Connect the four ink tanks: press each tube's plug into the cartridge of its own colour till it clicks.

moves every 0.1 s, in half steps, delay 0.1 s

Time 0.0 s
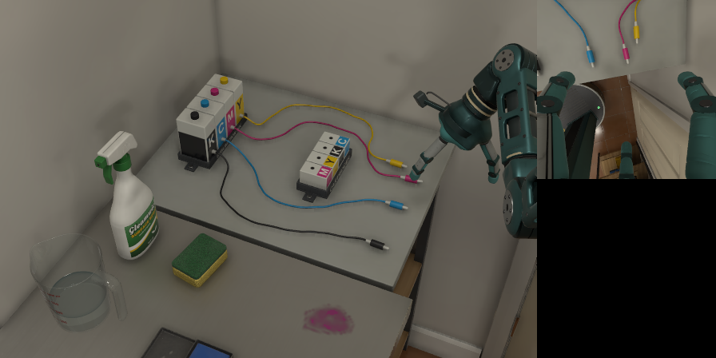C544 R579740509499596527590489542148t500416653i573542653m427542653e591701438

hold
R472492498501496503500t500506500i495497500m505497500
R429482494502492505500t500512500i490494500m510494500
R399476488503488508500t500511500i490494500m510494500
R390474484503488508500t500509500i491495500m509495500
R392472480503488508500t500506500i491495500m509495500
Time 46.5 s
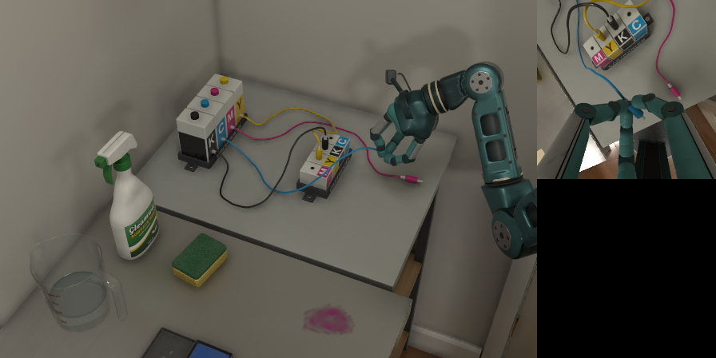C544 R547740515462592513592539499006t500494650i515509653m492505650e601739462

R471466546513496534500
R466474550513496534500
R463484553513496534500
R462492554513496534500
R463500553513496534500
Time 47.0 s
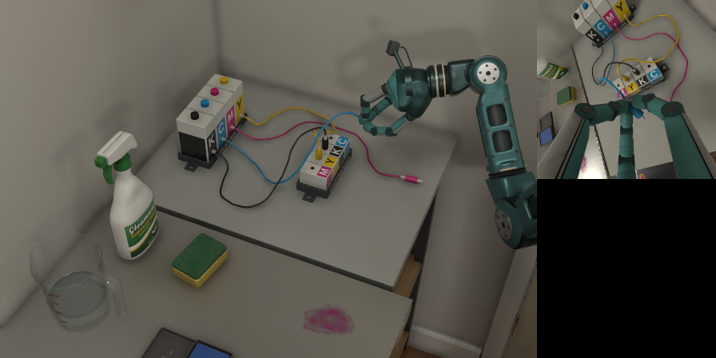C544 R538731528435573520576565509006t500494650i515509653m492505650e602737465

R465506551513496534500
R466516550513494534500
R467528548514494533500
R469544542514496533500
R473558535513496532500
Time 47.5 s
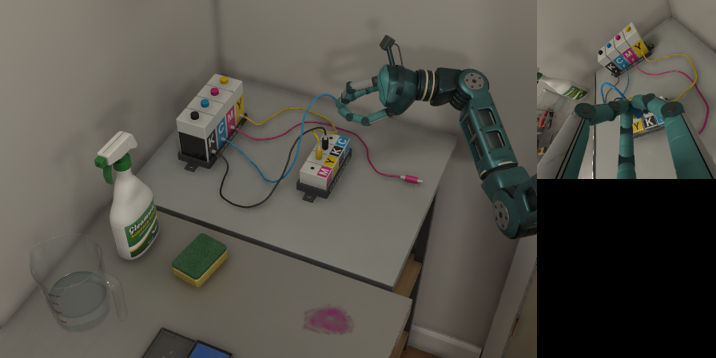C544 R528733542415547523552583521006t500494650i515509653m492505650e601735470

R482562524509498526500
R491554514507498519500
R496542505505500510500
R499530502503500505500
R498516499
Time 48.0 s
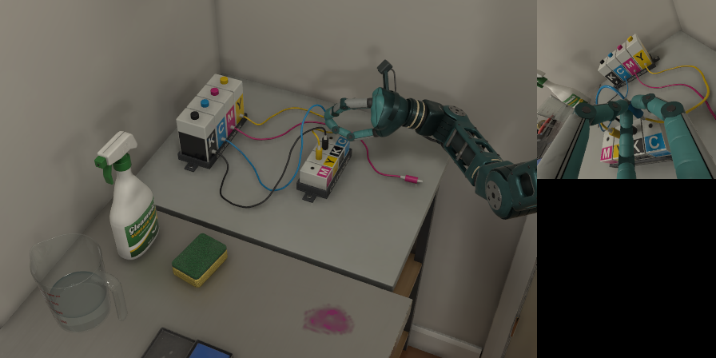C544 R524746548407527524533590528006t500494650i515509653m492505650e599731477

hold
R500500500
hold
R500502500498500499500
R500510500494502500500
R500518497492502501500
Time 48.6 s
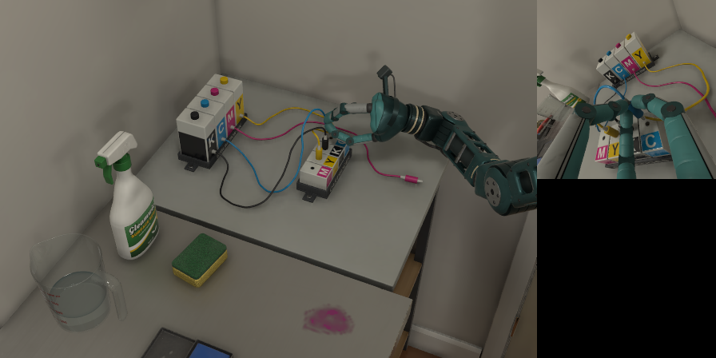C544 R524749548406526524532590528006t500494650i515509653m492505650e599730478

R500518497492502501500
R500514500
R501512498
R504512498
R506514500
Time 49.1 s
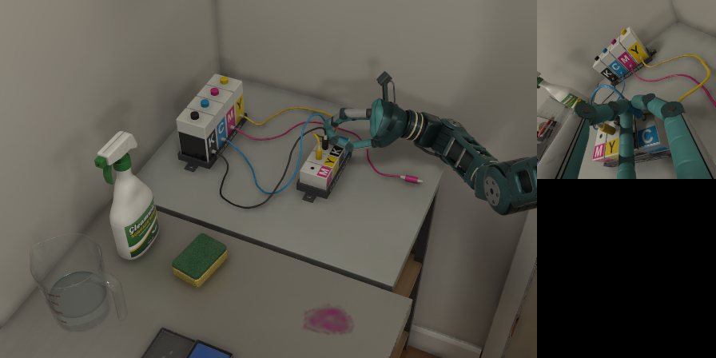C544 R524752547406526524532592524006t500494650i515509653m492505650e599730478

R507516498
R508520496
R510524498
hold
hold
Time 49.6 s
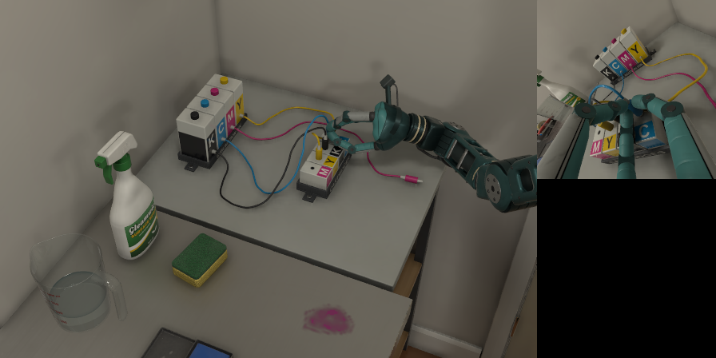C544 R525754547406525524530592525006t500493650i515509653m492505650e599729479

hold
R502510501496502486500t500505497i482490490m510494493
R500502503496502473500t500497500i491495495m502499498
R499500504496504468500t500488502i500500498m493504501
R499500504493504468500t500485503i504502499m490506502
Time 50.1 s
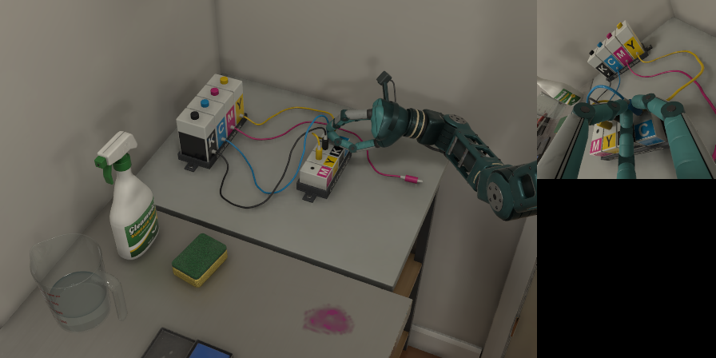C544 R525753547410535524541588524008t500492649i515509653m491505651e600731476

R499500504493504468500t500486503i505503500m489506502
R498498506495504469500t500490502m494503501
R497498503496504471500t500498501i502501501
R497498503495504469500t500502500m498501501
R497494503492502467500
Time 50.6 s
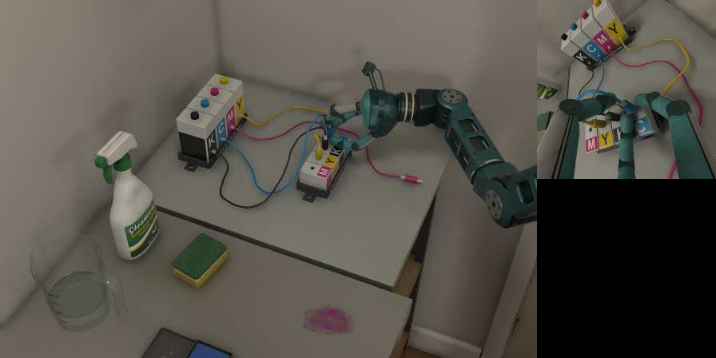C544 R525754548424560525565574518029t500476653i520511653m481511652e599733473

R497490503490500465500
R497492503490500463500i499500500
R496492502488500461500m501500500
R494492500487500463500
R493492502487500463500
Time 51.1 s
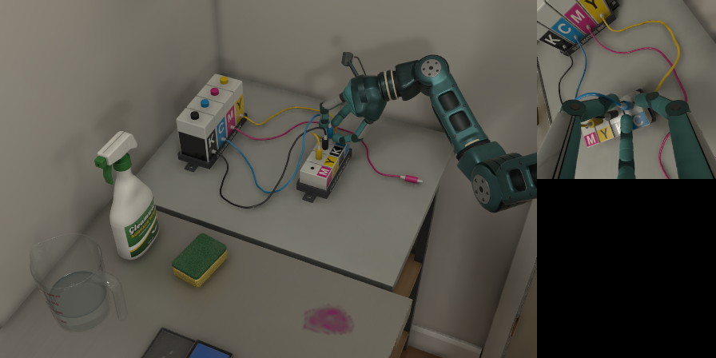C544 R525753548449584518586550511027t500479653i519511653m481511653e593728479

R495494503487500463500
R493492502487500463500
R494492500487500463500t500499500
R494494500487500463500
R493494502487500463500
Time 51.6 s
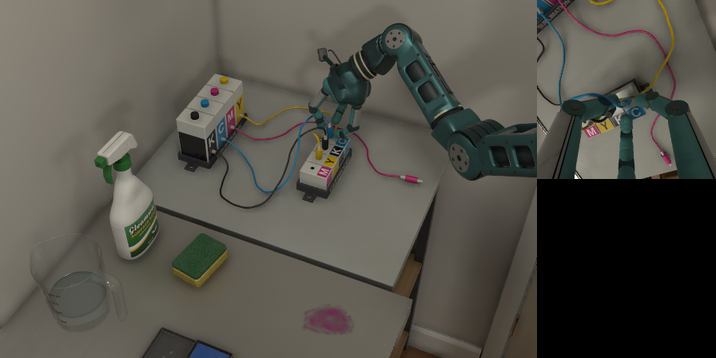C544 R525752548480598507598520507027t500479652i519511653m481511653e583717488

R493494502488500464500
R496496502494500476500
hold
hold
hold
